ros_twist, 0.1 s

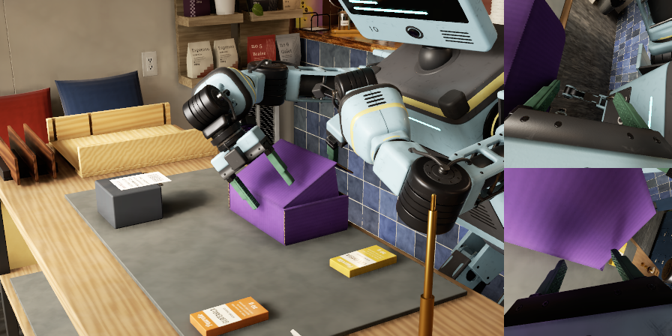R 520 16 101, -49 37 -78, -62 48 62, 82. L 305 -47 157, -31 -62 -72, -88 -10 47, 99. Base. Camera 1011 1238 580, -33 -89 -31, -93 35 -2

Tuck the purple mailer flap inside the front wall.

right_twist: {linear: {x: 0.000, y: 0.000, z: 0.000}, angular: {x: 0.00, y: 0.00, z: 0.00}}
right_gripper: {position: 0.082}
left_twist: {linear: {x: 0.070, y: 0.008, z: -0.098}, angular: {x: 0.64, y: -0.73, z: -0.18}}
left_gripper: {position: 0.100}
cmd_vel: {linear: {x: 0.000, y: 0.000}, angular: {z: 0.00}}
